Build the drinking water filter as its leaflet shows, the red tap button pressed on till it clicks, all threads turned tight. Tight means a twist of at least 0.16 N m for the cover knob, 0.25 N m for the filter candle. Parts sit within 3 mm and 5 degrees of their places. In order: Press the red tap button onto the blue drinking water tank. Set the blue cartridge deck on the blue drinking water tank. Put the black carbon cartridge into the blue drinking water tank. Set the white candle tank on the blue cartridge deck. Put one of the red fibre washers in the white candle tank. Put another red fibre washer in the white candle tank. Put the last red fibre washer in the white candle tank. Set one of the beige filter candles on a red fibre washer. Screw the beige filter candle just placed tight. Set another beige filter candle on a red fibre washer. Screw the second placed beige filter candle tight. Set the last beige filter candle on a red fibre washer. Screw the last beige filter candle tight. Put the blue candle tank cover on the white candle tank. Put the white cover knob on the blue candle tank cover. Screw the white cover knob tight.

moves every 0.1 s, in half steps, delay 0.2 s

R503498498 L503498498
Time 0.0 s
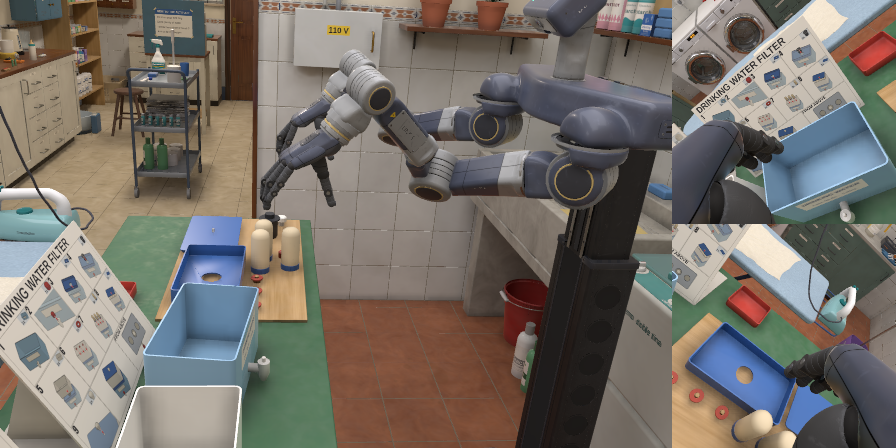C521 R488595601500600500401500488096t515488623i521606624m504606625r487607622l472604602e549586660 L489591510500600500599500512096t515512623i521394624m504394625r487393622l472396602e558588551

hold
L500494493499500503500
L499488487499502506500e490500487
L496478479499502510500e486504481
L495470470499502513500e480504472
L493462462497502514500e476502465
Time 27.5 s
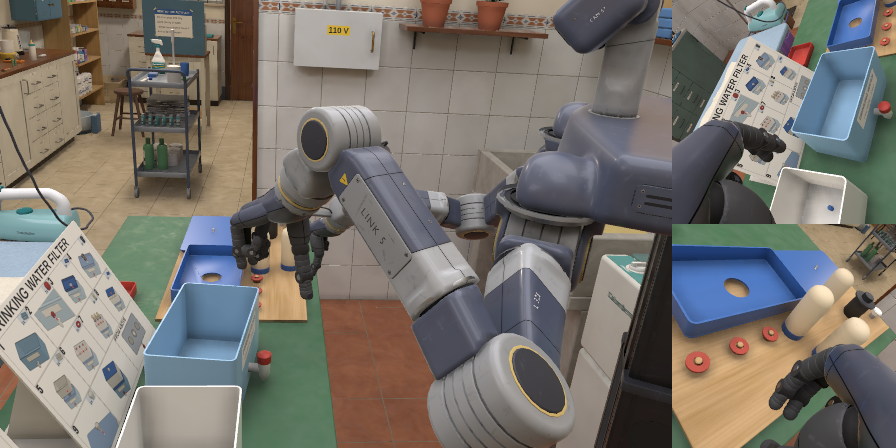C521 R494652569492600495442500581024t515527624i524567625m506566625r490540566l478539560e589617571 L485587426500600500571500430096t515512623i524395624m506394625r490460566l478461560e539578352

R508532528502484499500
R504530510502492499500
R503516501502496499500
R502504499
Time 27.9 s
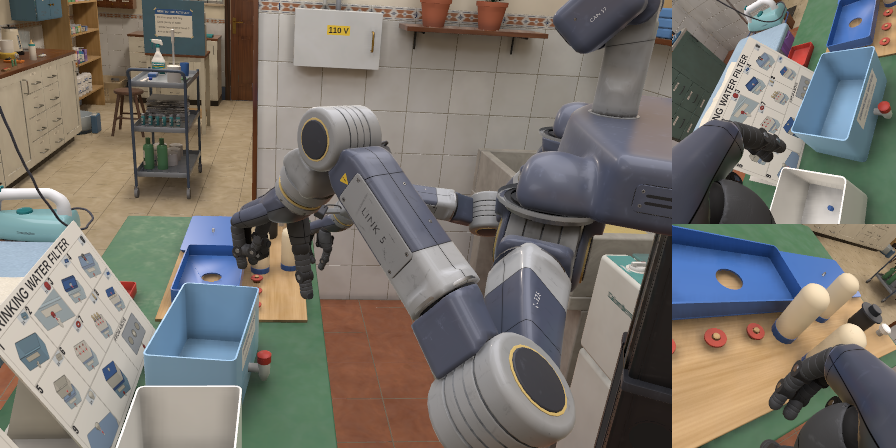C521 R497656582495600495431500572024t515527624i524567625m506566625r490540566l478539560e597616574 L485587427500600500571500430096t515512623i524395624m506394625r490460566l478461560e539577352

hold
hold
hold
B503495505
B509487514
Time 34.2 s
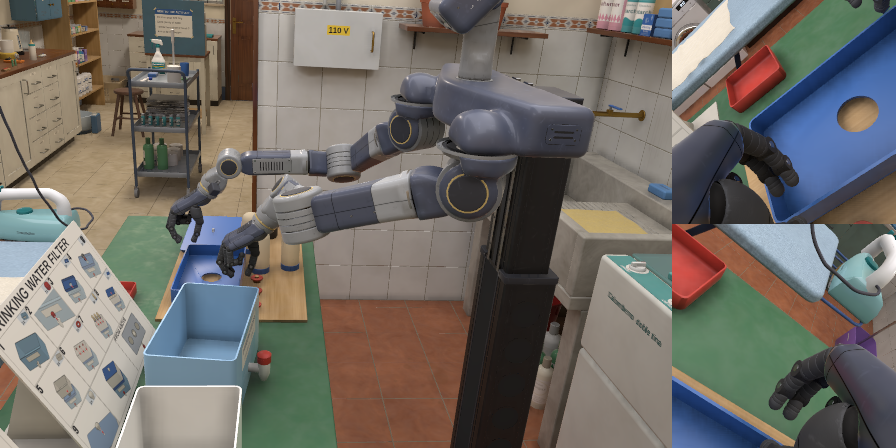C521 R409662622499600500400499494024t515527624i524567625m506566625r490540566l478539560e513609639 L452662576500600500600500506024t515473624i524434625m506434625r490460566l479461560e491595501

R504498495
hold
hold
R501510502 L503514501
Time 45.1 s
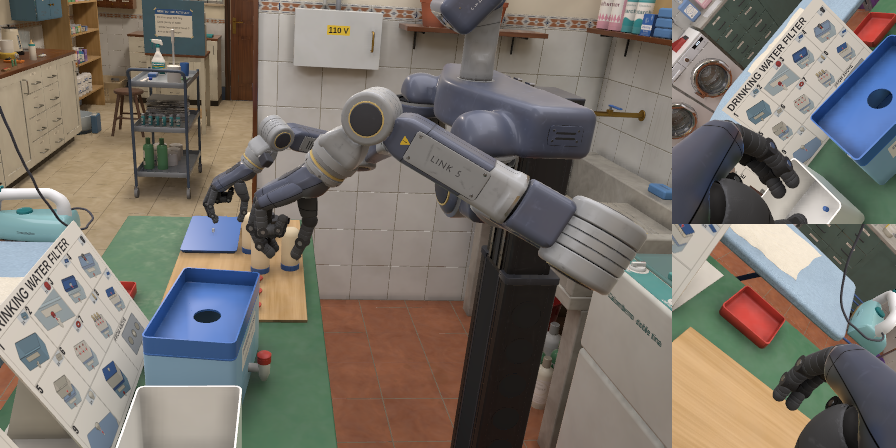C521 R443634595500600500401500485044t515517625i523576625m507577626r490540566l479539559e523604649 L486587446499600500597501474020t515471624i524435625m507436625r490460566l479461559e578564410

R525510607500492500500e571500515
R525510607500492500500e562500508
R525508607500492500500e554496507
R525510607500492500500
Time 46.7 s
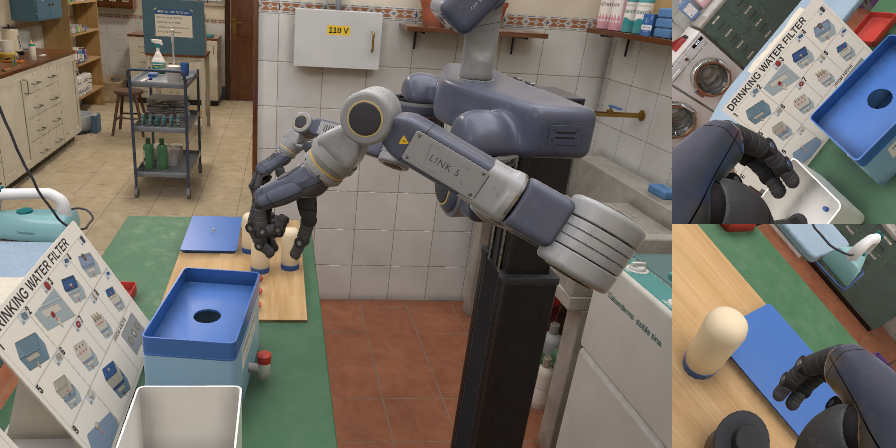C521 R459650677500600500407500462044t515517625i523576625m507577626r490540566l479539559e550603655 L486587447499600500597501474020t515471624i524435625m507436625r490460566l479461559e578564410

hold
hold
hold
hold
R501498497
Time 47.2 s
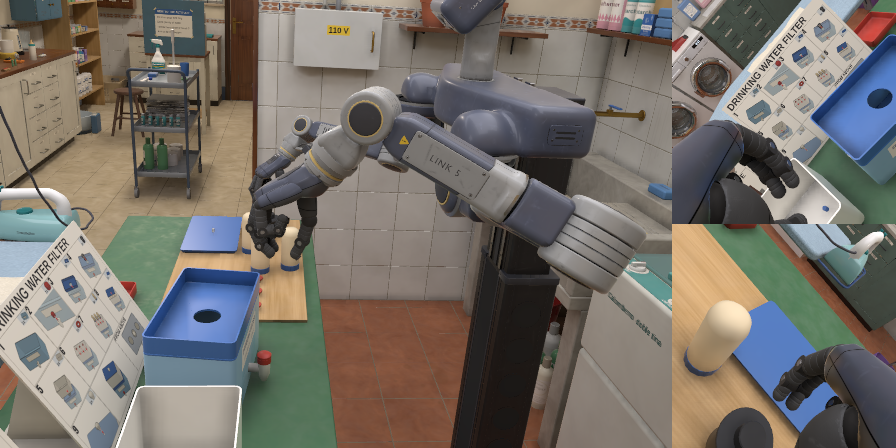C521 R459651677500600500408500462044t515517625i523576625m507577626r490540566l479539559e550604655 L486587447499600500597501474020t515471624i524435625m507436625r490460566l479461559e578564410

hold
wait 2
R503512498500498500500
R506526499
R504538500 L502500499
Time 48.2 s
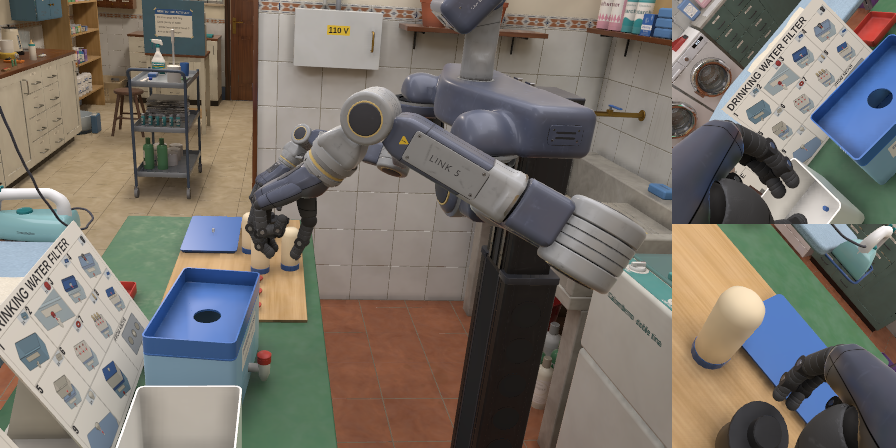C521 R460659677500600500408500461043t515518625i523576625m507576626r490540566l479539559e549608653 L486587447499600500597501474020t515471624i524435625m507436625r490460566l479461559e578564410

R502502499501500502500t500499500i501500500m499500500r500500501
Rt500503500i500496500m500496500e504494502
R502500499t500511500i500488500m500488500
Ri500488500
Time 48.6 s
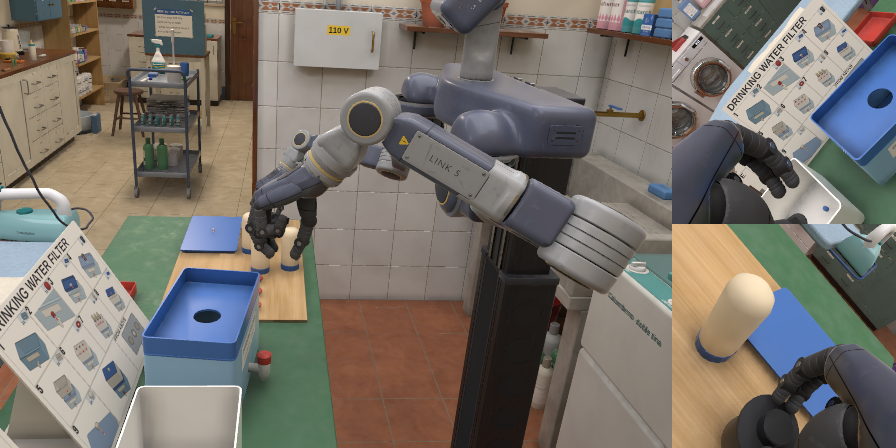C521 R460662677500600500408500461036t515522624i523573625m507572625r490540566l479539559e549609652 L486587447499600500597501474020t515471624i524435625m507436625r490460566l479461559e578564410

Rt500504499i500499499m500499499r500500499
Rt501508497i499500499m500499498r500500497l500500498 L502498499
Rt501514496i499497498m499496497l501500497
Ri499495499r500500497
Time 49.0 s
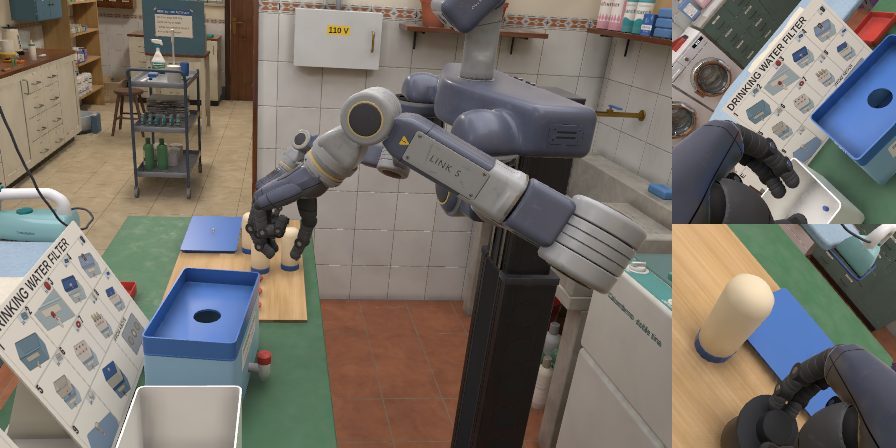C521 R460662677500600500408500461025t515526625i524565626m507565626r490540566l479539559e549608652 L486587446499600500597501474020t515471624i524435625m507436625r490460566l479461559e578564410

Rt501513497i499493498m500493498r500500497l501501498
Ri499492498r500500497l500500498
Rr500500497l500500498
Rr500500497l500500498
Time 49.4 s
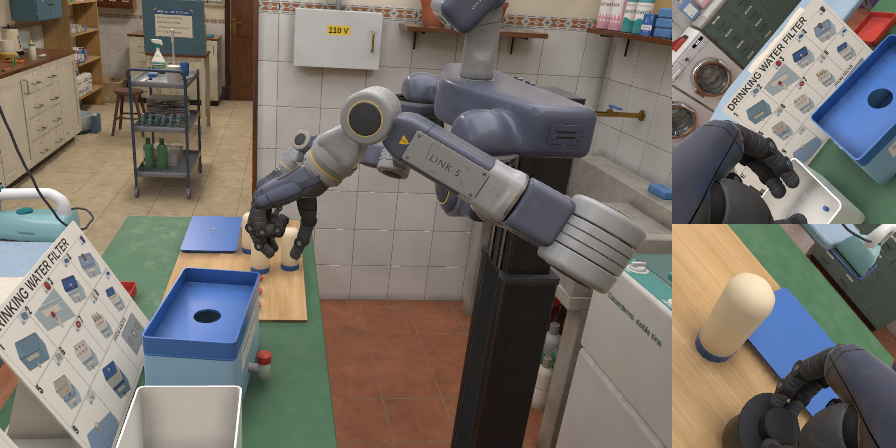C521 R460662677500600500408500461023t515528624i524567625m506566625r490540562l479540556e549608652 L486587446499600500597501474020t515471624i524435625m507436625r490460566l479461559e578564410

R502498499
R502490499r500501497l500501498
R502480499
R503458501
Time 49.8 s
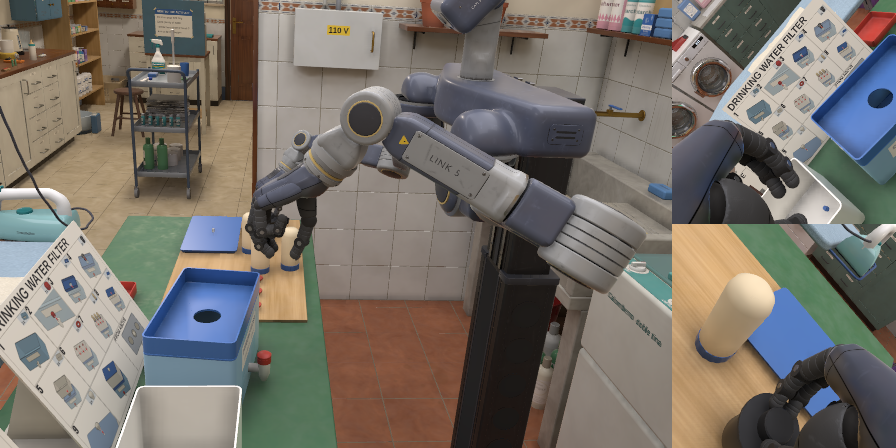C521 R460662677500600500408500461023t515528624i524566625m507566625r490540559l479540554e549608652 L486587446499600500597501474020t515471624i524435625m507436625r490460566l479461559e578564410

R503438501r499501499l500501499
R503416501 L503500498
R502404499500498500500e504456521
R501394497r500502499e500448523
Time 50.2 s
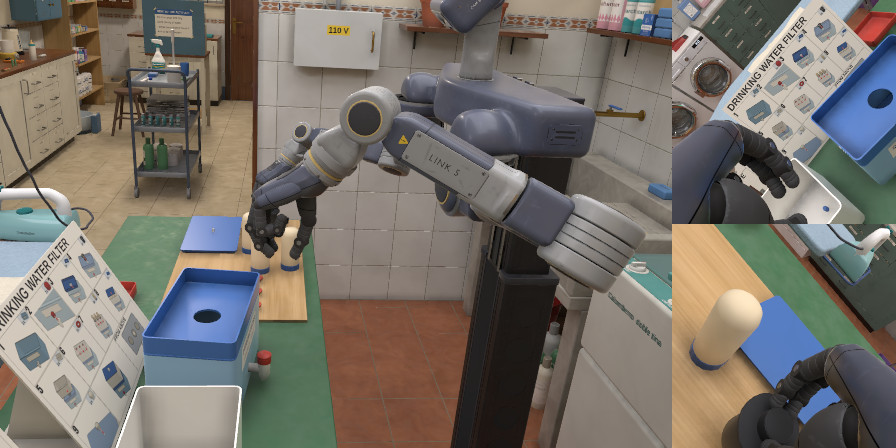C521 R460654677500600500408500461023t515528624i524566625m507566625r490541557l478541552e550605654 L486587447499600500597501474020t515471624i524435625m507436625r490460566l479461559e578564410

R501392494e498450520
R502402485e498456515
R501420468500498500500e502468511
R498448440e508486505
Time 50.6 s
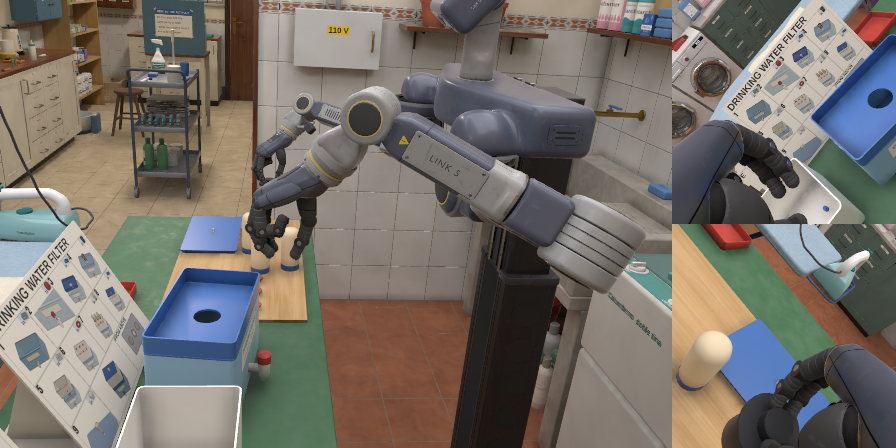C521 R460635677499600500408500460023t515528624i524566625m507566625r490543556l478542551e551595658 L486587447499600500597501474020t515471624i524435625m507436625r490460566l479461559e578564410

R496470415e512500500
R496486399e510508496
R493494391498498501500e502512496
R493496391e496510498
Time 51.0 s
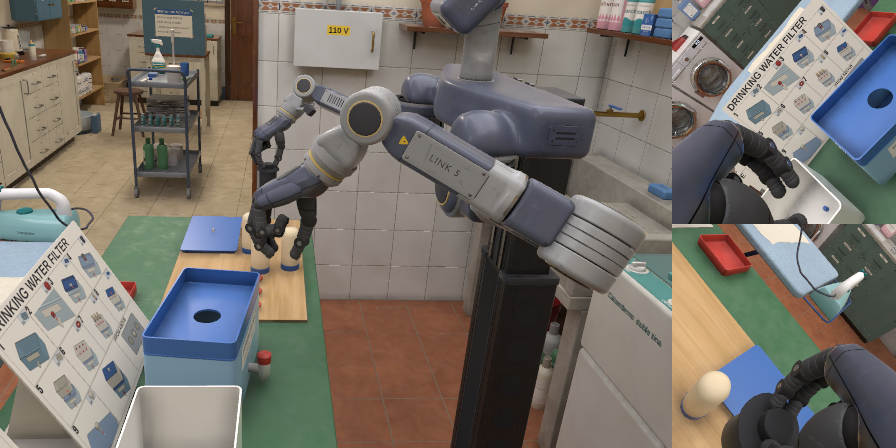C521 R459620664500600501409500459023t515528624i524566625m507566625r490543556l478542551e553592660 L486587447499600499597501474020t515471624i524435625m507436625r490460566l479461559e578564410

R493496391500498500500e490504499
R495496390e483504499
R495494390e474500500
R495496390497498499500e465496501
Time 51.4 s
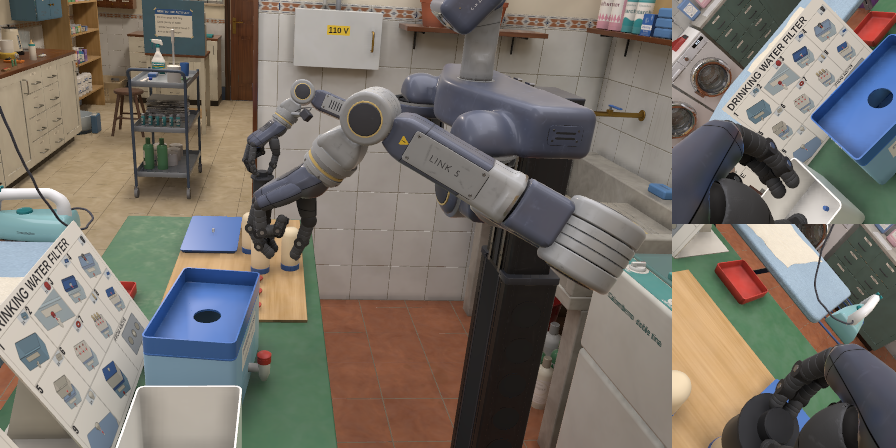C521 R457619640500600501409500458023t515528624i524566625m507566625r490543556l478542551e553593659 L486587446499600500597501474020t515471624i524435625m507436625r490460566l479461559e578564410

R493494391e455492500
R493496391e447490498
R493496391500498500500e439488496
R494494393e428486491
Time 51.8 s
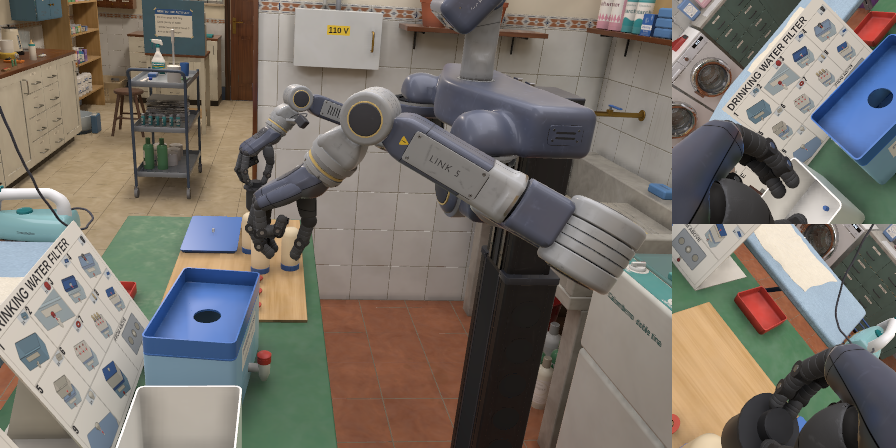C521 R456618616500600500409500457023t515528624i524566625m507566625r490543556l478542551e545593659 L486587446499600500597501474020t515471624i524435625m507436625r490460566l479461559e578564410

R494494393e422486485
R495496390e415486478
R495496390498498501500e409482467
R494494393
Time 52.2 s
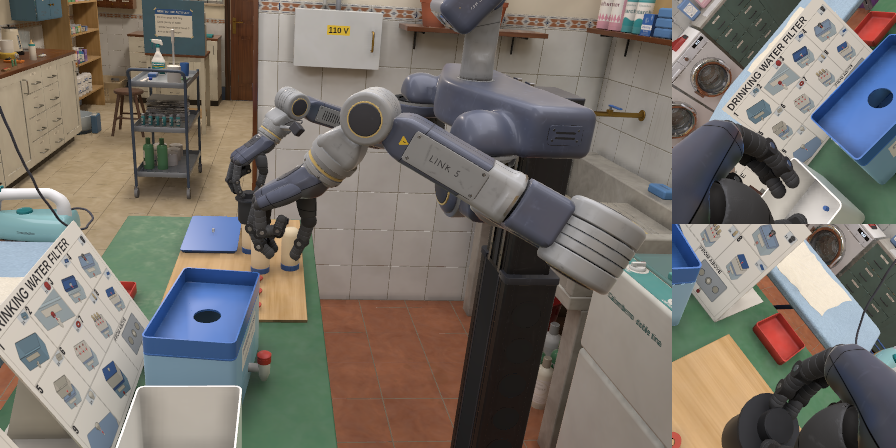C521 R454617592500600500410500457023t515528624i524566625m507566625r490543556l478542551e530590657 L486587446499600500597501474020t515471624i524435625m507436625r490460566l479461559e578564410

R494494393
R494496393
R494496393501498502500e411476433
R495494390
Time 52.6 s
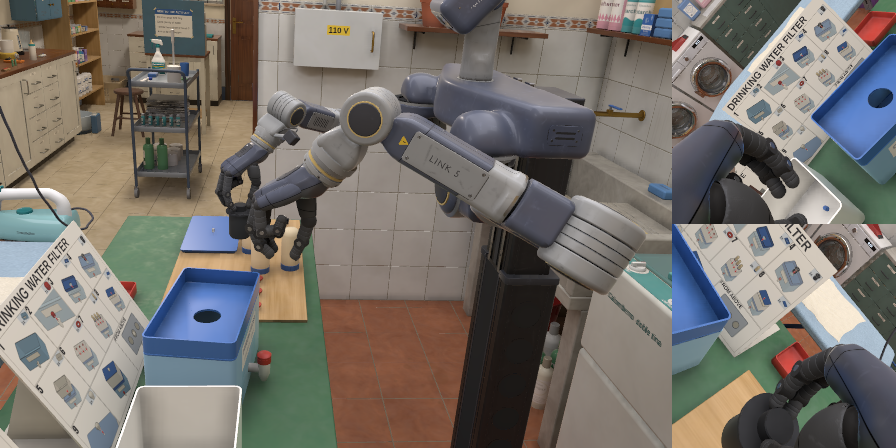C521 R453617567500600500410500456023t515528624i524566625m507566625r490543556l478542551e510586648 L486587446499600500597501474020t515471624i524435625m507436625r490460566l479461559e578564410

R494494393
R494496393
R494494393498498501500e442484407
R494494393e450480401
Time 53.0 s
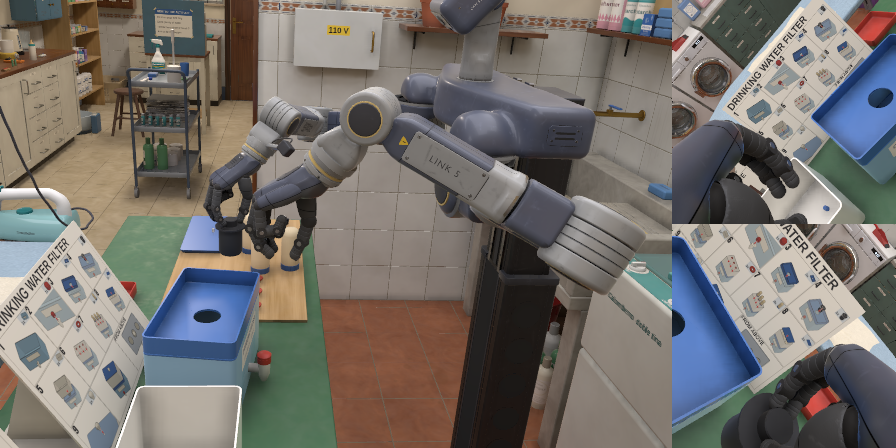C521 R451616543500600501411500455023t515528624i524566625m507566625r490543556l478542551e491582630 L486587446499600500597501474020t515471624i524435625m507436625r490460566l479461559e578564410

R495494394e459482401
R496498396498498501500e469488401
R495502402e478492405
R495516420
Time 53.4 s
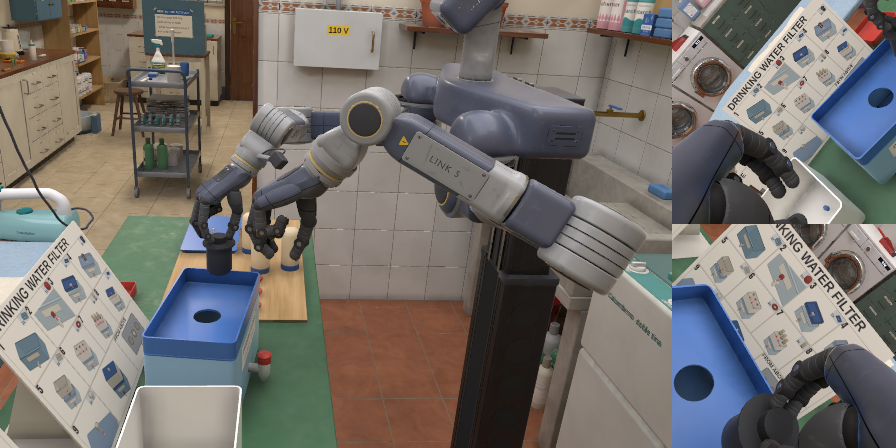C521 R450615519500600501411500454023t515528624i524566625m507566625r490543556l478542551e480578609 L486587446499600500597501474020t515471624i524435625m507436625r490460566l479461559e578564410

R498530444
R499534472
R500530493498498501500
R502518503
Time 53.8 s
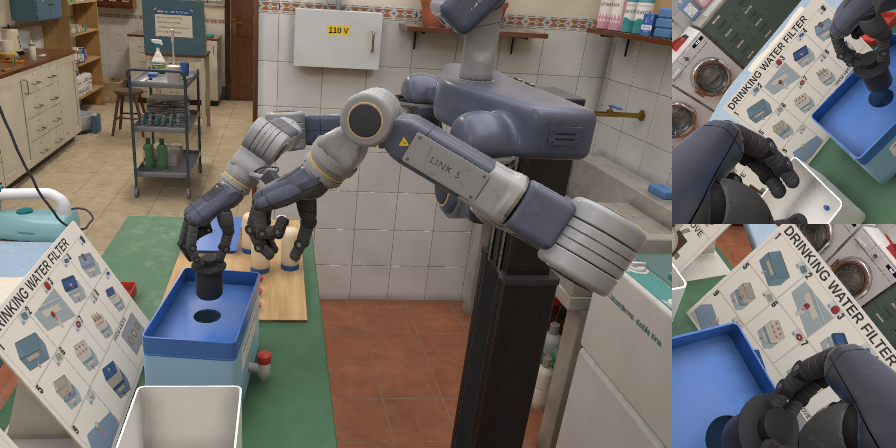C521 R449619500500600501411500454023t515528624i524566625m507566625r490543556l478542551e477579591 L486587446499600500597501474020t515471624i524435625m507436625r490460566l479461559e578564410

R502504503500500500500
hold
hold
hold
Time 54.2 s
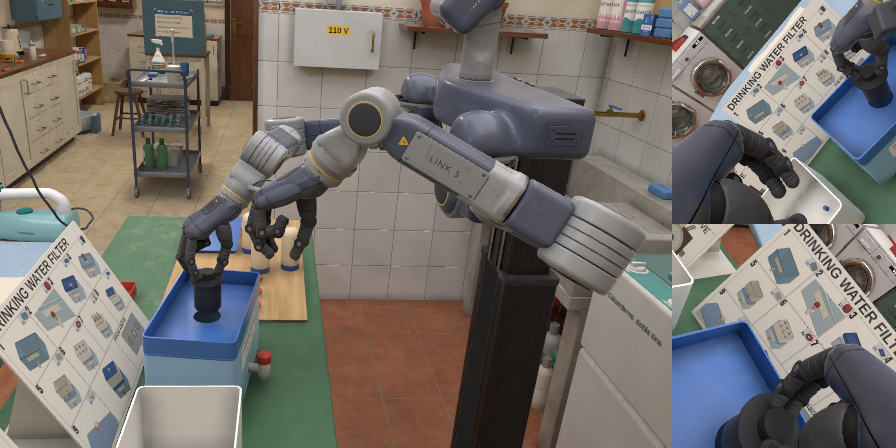C521 R448624499500600500412500453023t515528624i524566625m507566625r490543556l478542551e477581590 L486587446499600500597501474020t515471624i524435625m507436625r490460566l479461559e578564410

hold
R501496506
R503496508
R503498505
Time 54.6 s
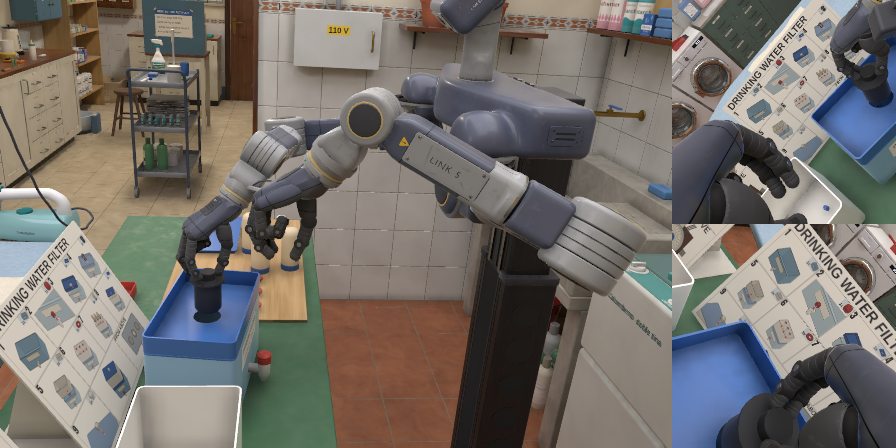C521 R448624499500600500412500453023t515528624i524566625m507566625r490543556l478542551e477581590 L486587446499600500597501474020t515471624i524435625m507436625r490460566l479461559e578564410

hold
hold
hold
R501506502
R499516503
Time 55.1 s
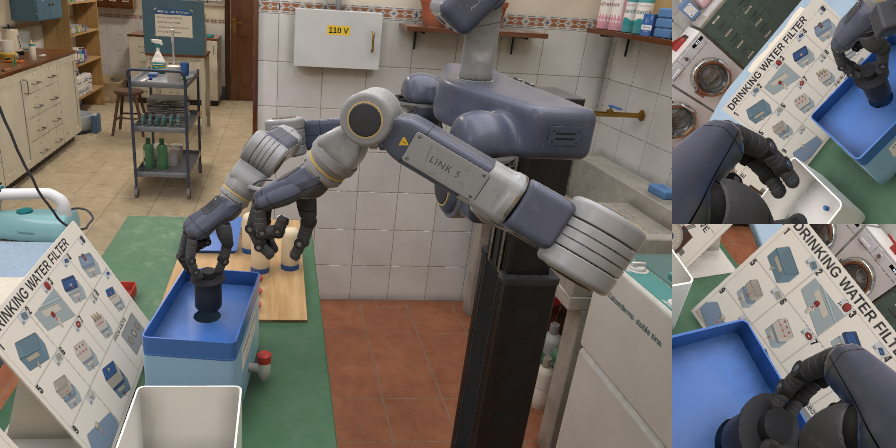C521 R448624499500600500412500453023t515528624i524566625m507566625r490543556l478542551e477581591 L486587446499600500597501474020t515471624i524435625m507436625r490460566l479461559e578564410

R499522503
R499524503e501506502
R501520502
R501514502
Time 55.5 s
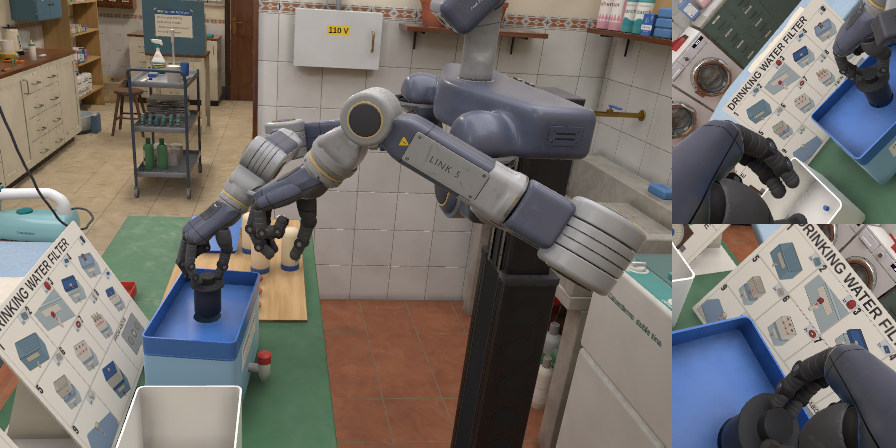C521 R448627499500600500412500453023t515528624i524566625m507566625r490543556l478542551e477583591 L486587446499600500597501474020t515471624i524435625m507436625r490460566l479461559e578564410

hold
R504500502
hold
hold
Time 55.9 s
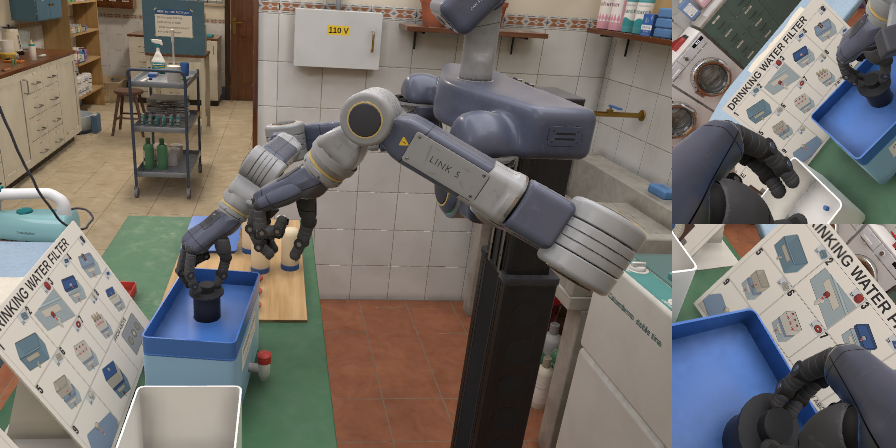C521 R448631499500600500412500453023t515528624i524566625m507566625r490543556l478542551e477584591 L486587446499600500597501474020t515471624i524435625m507436625r490460566l479461559e578564410

R501510502
R501522502
R502534503
R502542503
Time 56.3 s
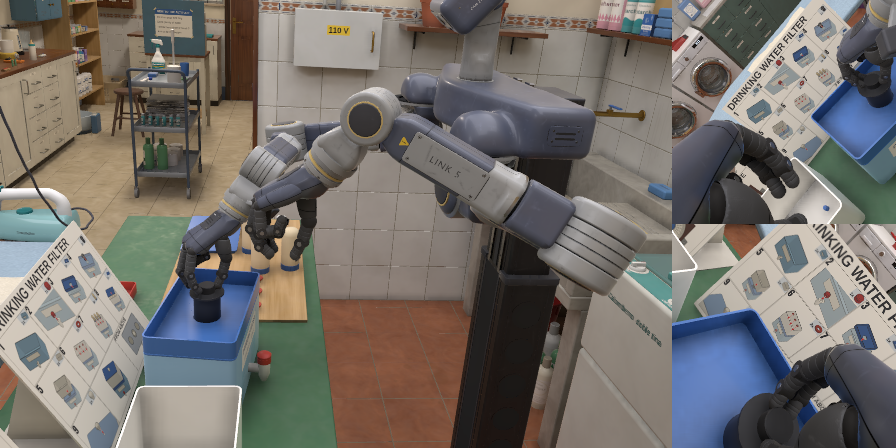C521 R448632499500600500412500453023t515528624i524566625m507566625r490543556l478542551e477585591 L486587446499600500597501474020t515471624i524435625m507436625r490460566l479461559e578564410

R502538503
R502530503
R501520502498502501500e502506499
R501512502t501510497i499495499m499495498
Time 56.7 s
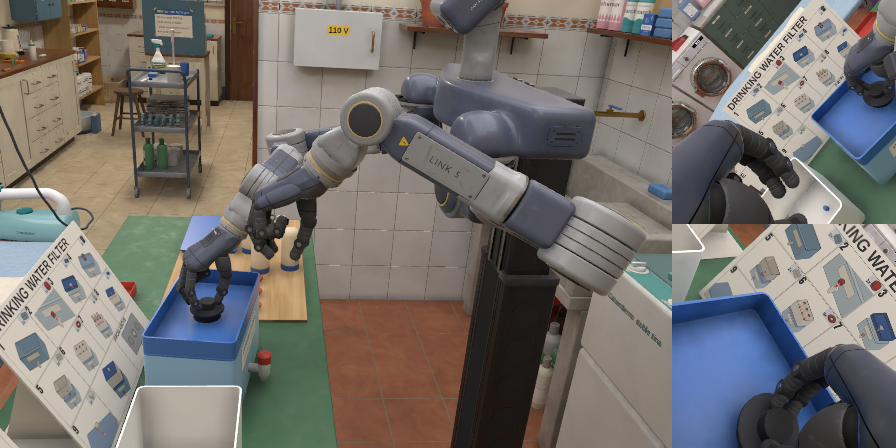C521 R448640499500600500412500453023t515528624i524566625m507566625r490543556l478542551e479590591 L486587446499600500597501474020t515471624i524435625m507436625r490460566l479461559e578564410

Rt500503499i500498499m500498499
R502502503500502500500t500499500i500501500m500501500
R502500503500500500500t500498500i500502500m500502500
Rt500497500i500503500m500503500
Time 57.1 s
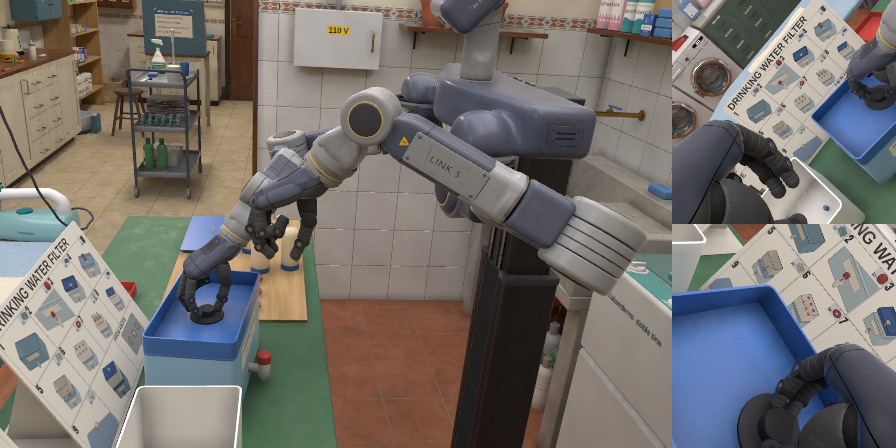C521 R448643499500600500411500454023t515528624i524566625m506566625r490543556l478542551e479591591 L486587446499600500597501474020t515471624i524435625m507436625r490460566l479461559e578564410

Rt500495500i500504500m500504500
R501500502500502500500t500490500i500507500m500508500r500498503l500499501
R503500501500500500500t500489500r500499503l501498505
R504500502t500490500i500504500m500505500r500498506l500499504
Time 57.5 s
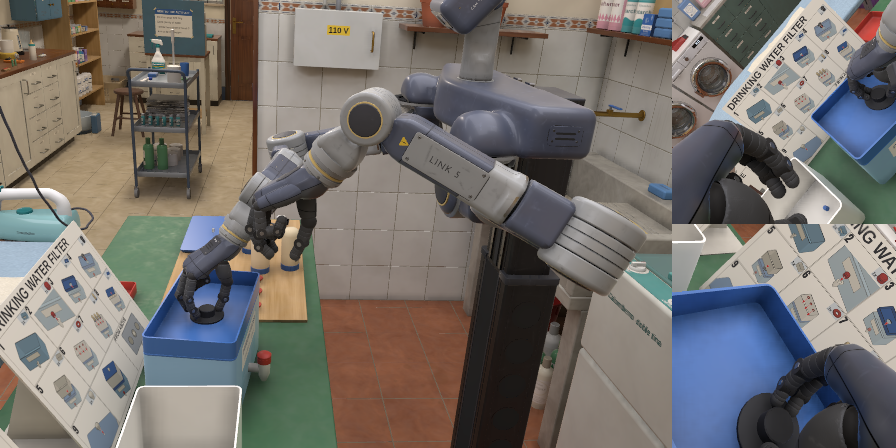C521 R448643499500600500411500454031t515524624i524571625m506570625r490543556l478542551e479591591 L486587446499600500597501474020t515471624i524435625m507436625r490460566l479461559e578564410

R502494503t500497500i500503500m500503500r500499504l500499502
R503484501t500506501i500497501m500497501r500499506l501499505
R507470496500502500500t500513501i500494501m500490501l501499504
R515462486500506500500t500503500i500499500m500499500
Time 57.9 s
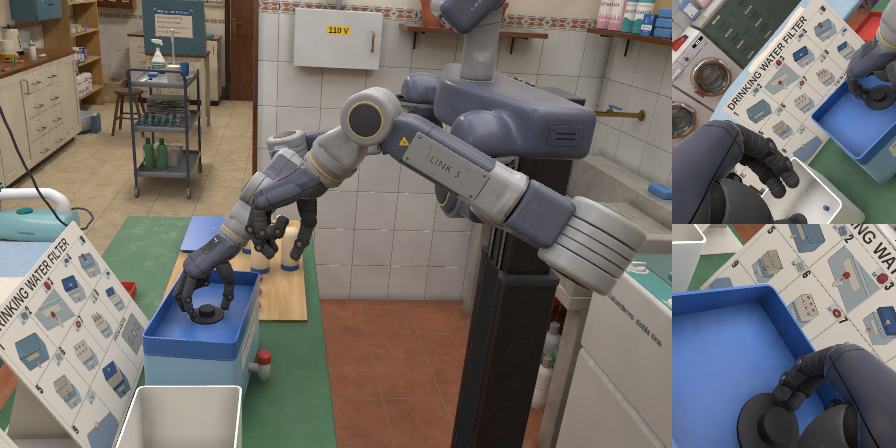C521 R448643499500600500411500454047t515514624i524576625m506576625r490541562l478540556e479591591 L486587446499600500597501474020t515471624i524435625m507436625r490460566l479461559e578564410

R529462468500514500500t500508499i499495499m500496499r500500499l500501500
R545466451500522500500t500502500i500497500m500499500r500500501l500500501e497478431
R557472436500528500500t500506499i500495499m500495499r500499500l501500500e504480408
R561476429501530502500t500509498i500495499m500494498r500500498l500500498e513482393
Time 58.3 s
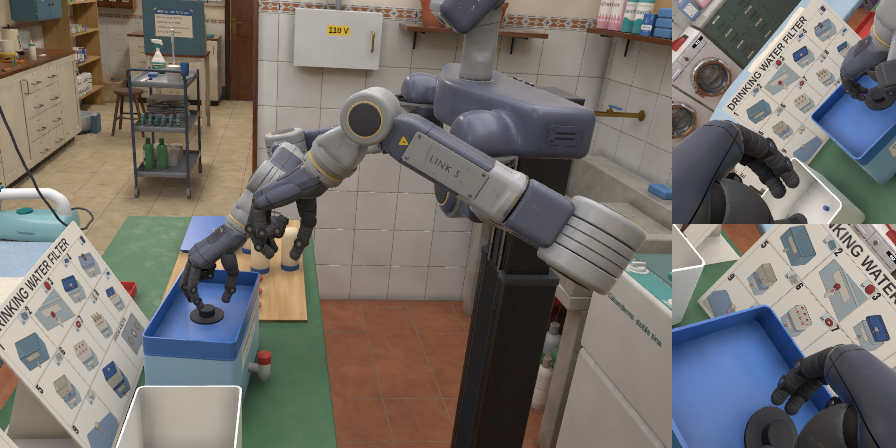C521 R452635494500600500408500461031t515524624i524570625m506570625r490541565l479539559e478588586 L486587446499600500597501474020t515471624i524435625m507436625r490460566l479461559e578564410

R561478429501530502500t500501500i500499500m500499500r500500501l500501500e522482392
R555480437500528500500t500503500i500498500m500499500r500500499l500500499
R541484456500520500500t500498501i500501501m500501501r500500501l500500501
R526490474500512500500t500505499i500498499m500497499r500500499l500500499
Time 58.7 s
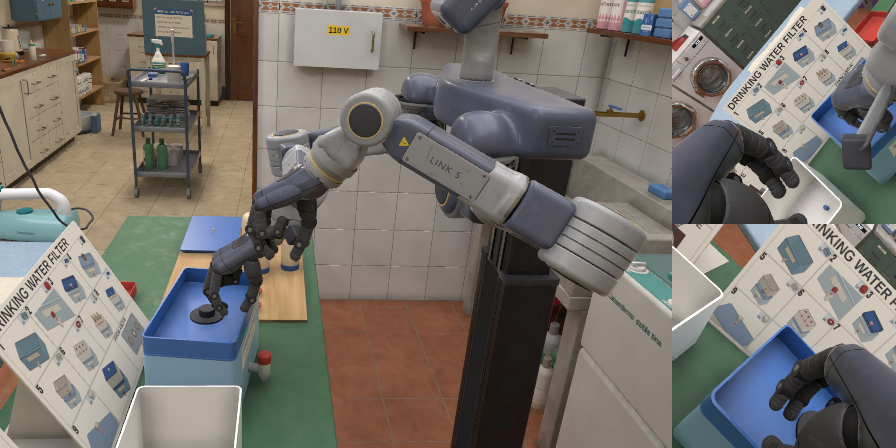C521 R465630478500600500402500482022t515530623i524566625m506566625r490540565l479540559e481583564 L486587446499600500597501474020t515471624i524435625m507436625r490460566l479461559e578564410

R513494490498506501500t500497501i500500501m500500501r500500501l500500501
R504498500
hold
hold
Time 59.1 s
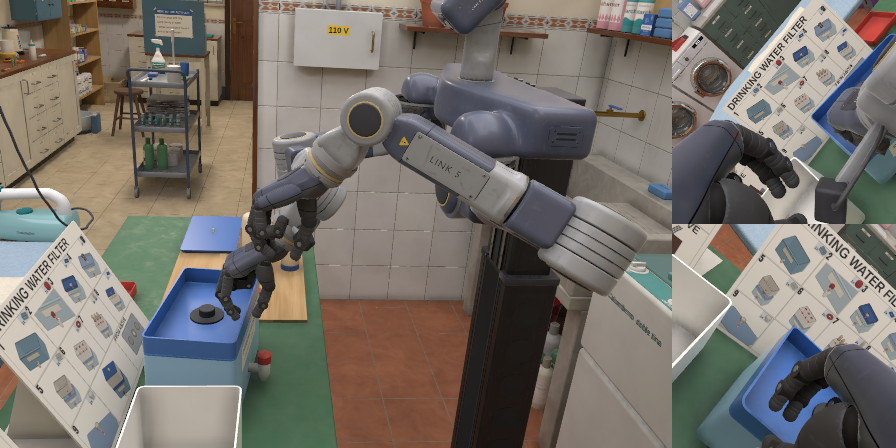C521 R470629473500600500400500491021t515530624i524566625m506565625r490540565l478539559e485582554 L486587446499600500597501474020t515471624i524435625m507436625r490460566l479461559e578564410

B500501500
B500508501
B499519501
B499531501
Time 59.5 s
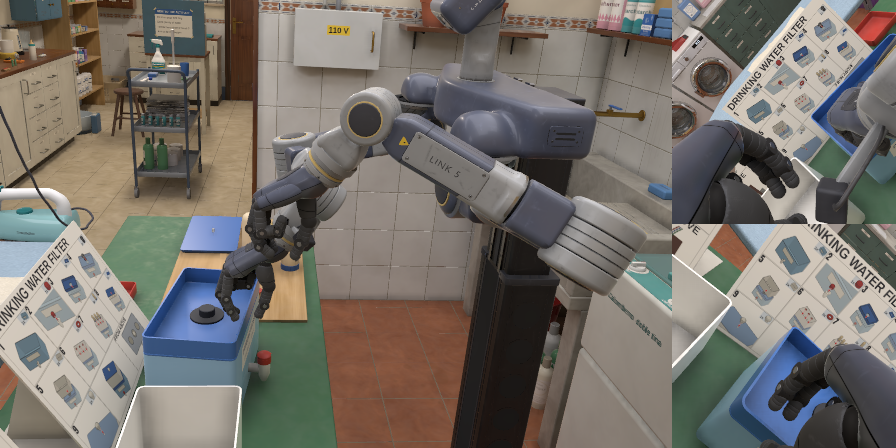C521 R470629473500600500400500491024t515527625i524566626m506566626r490540566l478539559e485582553 L486587446499600500597501474020t515471624i524435625m507436625r490460566l479461559e578564410

L504502491502500499500 B499540501
B498546501
R502500496 B498547501
B498544501
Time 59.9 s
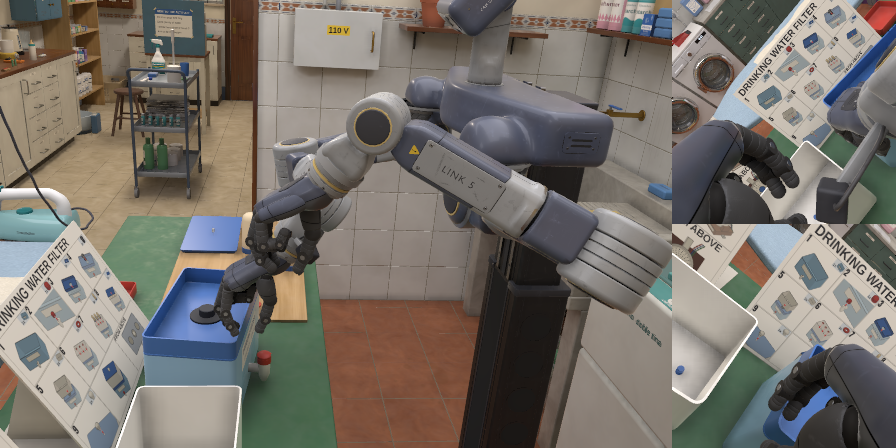C521 R472629458500600500400500490024t515527625i524566626m506566626r490540566l478539559e486582541 L488587431500600500597500475020t515471624i524435625m507436625r490460566l479461559e580564398

B498536501
B499526501
B500513501
hold
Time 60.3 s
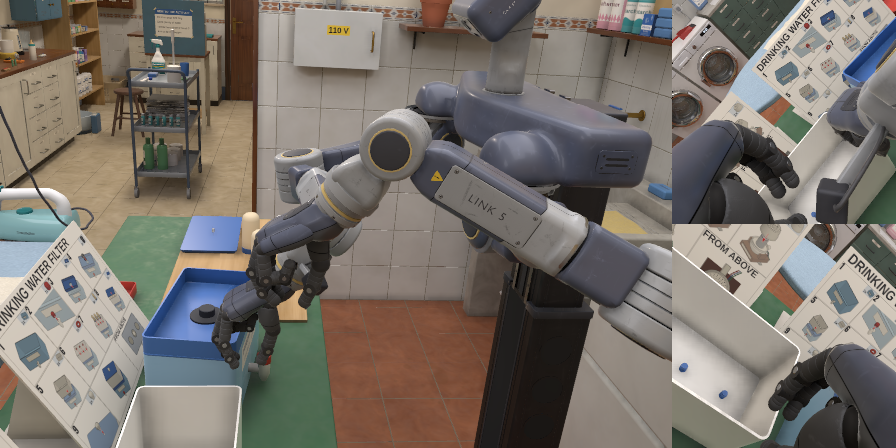C521 R475629438499600500401499490024t515527625i524566626m506566626r490540566l478539559e489582522 L491588412500600500597500475020t515471624i524435625m507436625r490460566l479461559e582564379

hold
hold
hold
hold
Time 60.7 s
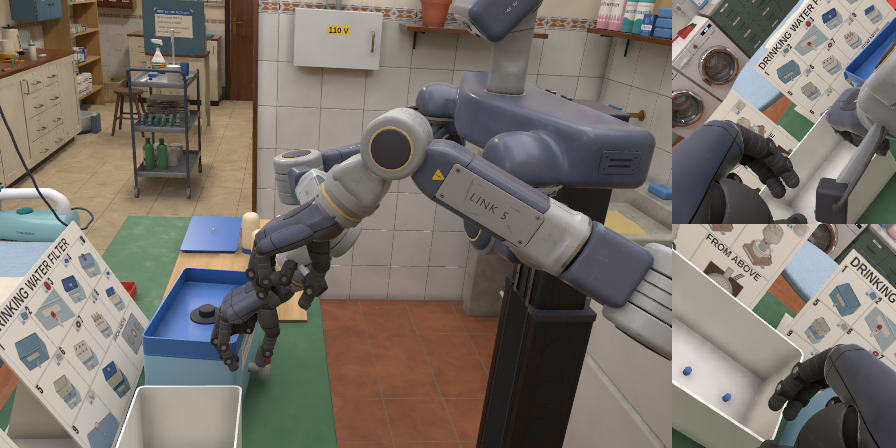C521 R474629438500600500401500490024t515527625i524566626m506566626r490540566l478539559e489582519 L491587412500600500597500475020t515471624i524435625m507436625r490460566l479461559e583564375

L504500495
hold
hold
hold
